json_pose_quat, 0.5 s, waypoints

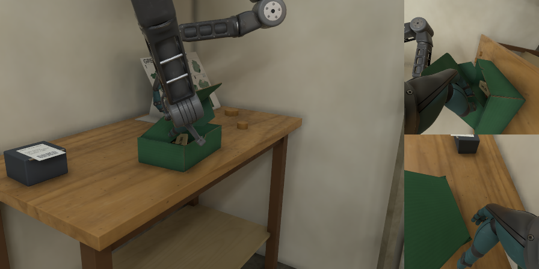R 116 -96 150, -47 -37 -80, 61 52 -60, 90, tips 15 -6 125, 21 99 125, 4 99 125, -13 100 122. L -22 85 110, 73 -14 -67, -5 96 -26, 0, tips 13 -37 123, 20 -49 124, 4 -51 125, -12 -54 121. Base. Camera -665 870 419, 55 -78 -30, -82 -57 1
{"right": {"position": [0.116, -0.096, 0.150], "rotation": [0.143, -0.402, -0.860, 0.281], "gripper": 0.090, "thumb": [0.015, -0.006, 0.125], "index": [0.021, 0.099, 0.125], "middle": [0.004, 0.099, 0.125], "ring": [-0.013, 0.100, 0.122]}, "left": {"position": [-0.022, 0.085, 0.110], "rotation": [0.390, -0.075, 0.911, -0.109], "gripper": 0.000, "thumb": [0.013, -0.037, 0.123], "index": [0.020, -0.049, 0.124], "middle": [0.004, -0.051, 0.125], "ring": [-0.012, -0.054, 0.121]}, "base": [0.000, 0.000, 0.000]}

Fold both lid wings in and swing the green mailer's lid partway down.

{"right": {"position": [0.097, -0.048, 0.110], "rotation": [0.177, -0.448, -0.815, 0.323], "thumb": [0.015, -0.007, 0.124], "index": [0.020, 0.100, 0.125], "ring": [-0.013, 0.099, 0.122]}, "left": {"position": [-0.021, 0.085, 0.109], "rotation": [0.390, -0.075, 0.911, -0.110], "thumb": [0.018, -0.051, 0.118], "index": [0.020, -0.039, 0.119], "middle": [0.005, -0.046, 0.122], "ring": [-0.012, -0.052, 0.120]}}
